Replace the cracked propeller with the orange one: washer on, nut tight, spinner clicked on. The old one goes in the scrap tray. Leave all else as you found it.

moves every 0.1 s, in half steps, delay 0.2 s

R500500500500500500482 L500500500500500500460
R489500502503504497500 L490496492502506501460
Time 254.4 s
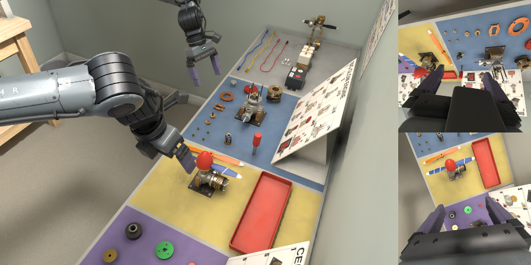C546 R488637359528594519581488442094e402569318 L511659473532590470572498570094e425595532

R472500507506512494500 L477488482506514502460
R454500512510518489500 L462480468508524501500
R442498516511522485500 L454474461510530501460
R435498516514526484500 L451474458512532502462
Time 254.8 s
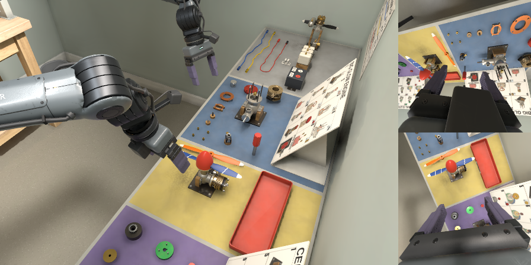C546 R483637360534592520575486435076e394573313 L506656469528591470579496562065e426594533

R433498517516526484500 L452472456514534503500e544468507
R433498517514526484500 L450472455514534503500e556454510
R432498519515528482500 L451470458512532502500e556454504
R431498517517528482500 L447472457511532504500e555464493
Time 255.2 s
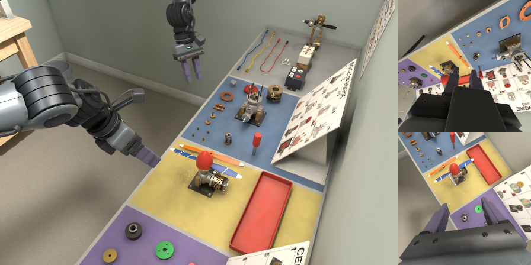C546 R468636364549584521558485420076e374581305 L495650459520594473592492539027e434587535

R432498515514526484500 L447472457511534504500e557470481
R434496516514526484500 L451472458512534502500e556474472
R433498517515526482500 L451472458512534502500e561464468
R434498516515526482500 L452472456511532504500e573446466
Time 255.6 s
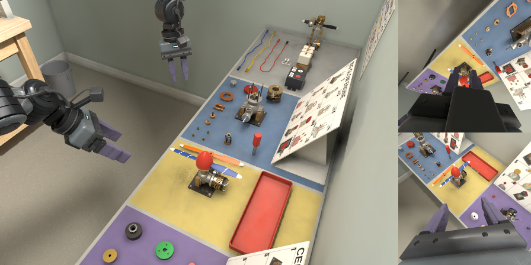C546 R453635368564575518539489408076e352585301 L484644450513597478599491514027e446580532

R438498515514524484500e399518517 L455472459511530504500e577436461
R441496512514524484500e405526531 L454474461512530502500e573436453
R439498511512524483500e418524536 L453474463512532502500e570436443
R445500507509522486500e444518529 L452474461511532504500e565434433
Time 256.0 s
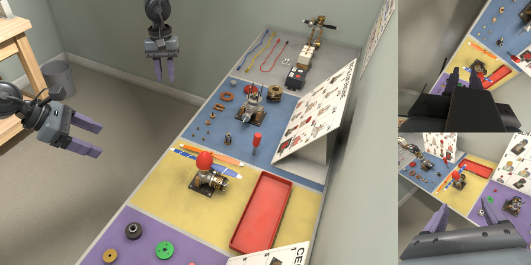C546 R439635371575565512519496402076e331589304 L473638441507599484599492490027e462568523

R456500504505514491500e463512521 L453472459513532504500e560434421
R469500504502506494500e476508515 L453470459514534503500e553436412
Re489504509 L452472461512532502500e545440410
R497500501 L457474464512528502500e534448419
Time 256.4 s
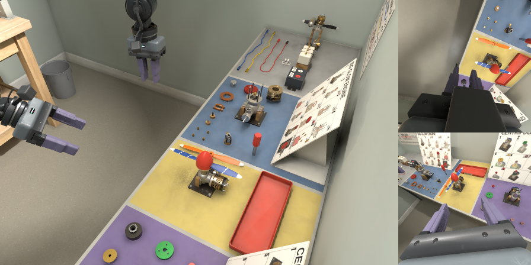C546 R429634373580559507509500400076e321591308 L462632432502600493594496465027e475553507

L467478472510524501500e522460429
L477486480506516502500e512470451
L489494490e505482479
L496498499502502501500e502496494
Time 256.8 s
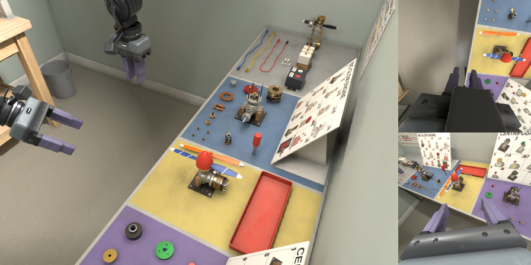C546 R428634373581559507508500400076e321591309 L455628426500600500586499449027e481544491

Le501502498
hold
B501501499
B503506497
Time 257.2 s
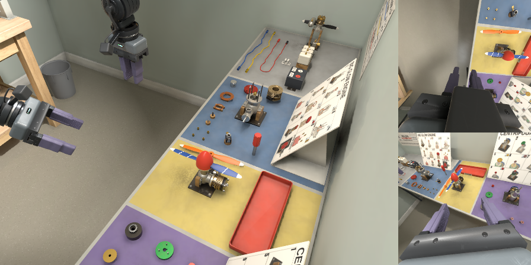C546 R428634373581559507508500400076e321591309 L454627426500600500585500448027e481544490

B507513494
R501500503500502500500 B512521489
B517528485
B521535482
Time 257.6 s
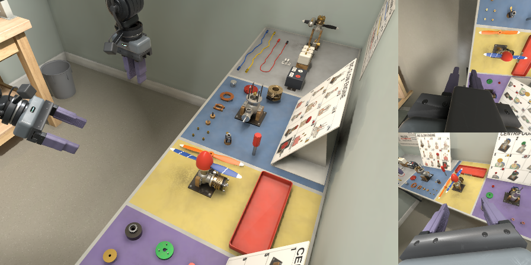C546 R432634375581559505506500400076e323591313 L459627427500600500584500446027e487544491

B525541479
L502500501 B528546476
B530550473
B532554472
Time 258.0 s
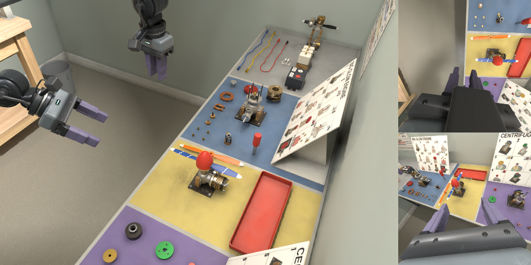C546 R446634381581559500499500400076e333592327 L476627431500600500581500441027e508544494

B534557470
B536558469
B536558469
B536558469
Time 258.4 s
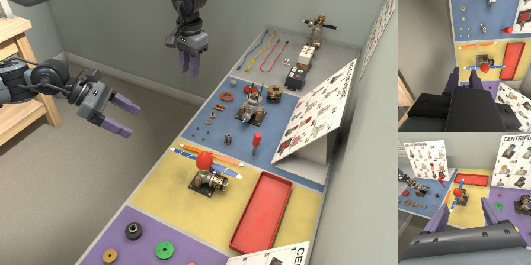C546 R466634389581559492490500400076e349592345 L501627436500600500575500434027e538544495

B535557470
B533555472
B531551473
B528547475
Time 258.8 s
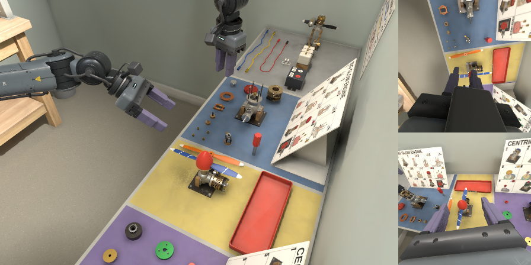C546 R487634394580559485481500402076e367592361 L527627438500600500569500427027e569544494

B525542478
B522537481
B518531484
B514523487
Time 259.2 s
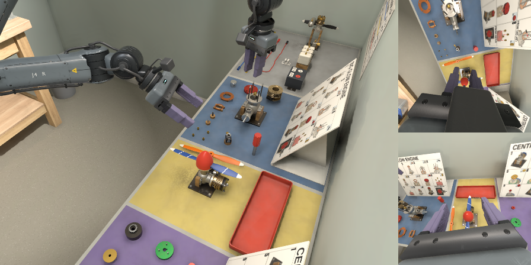C546 R504634397578559479474500403076e381592373 L546627439500600500563500423027e592544491

B509516491
B505508496
hold
hold
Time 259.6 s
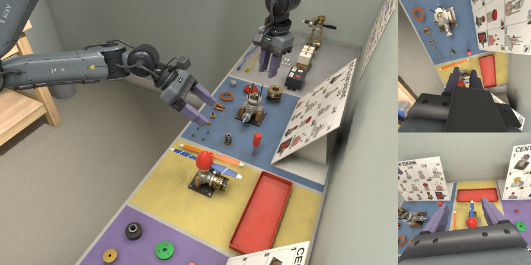C546 R510634398578559477472500404076e387592377 L554627438500600500561500421027e601544489

hold
hold
hold
hold
